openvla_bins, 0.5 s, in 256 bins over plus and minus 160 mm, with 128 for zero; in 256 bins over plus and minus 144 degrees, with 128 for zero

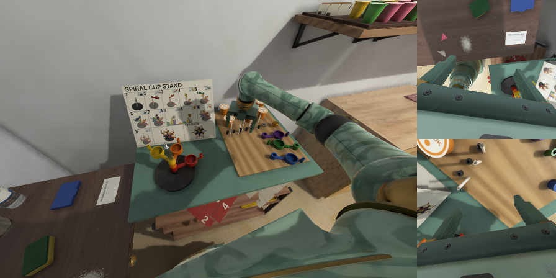R 144 -56 649, -1 66 75, 95 25 -21, 99. L -472 99 220, 0 66 75, 11 -74 66, 110. Base. Camera 577, 0 -67 -75

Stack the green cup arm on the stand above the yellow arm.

237 143 140 128 125 125 230 128 128 128 128 128 128 255 128 128 128
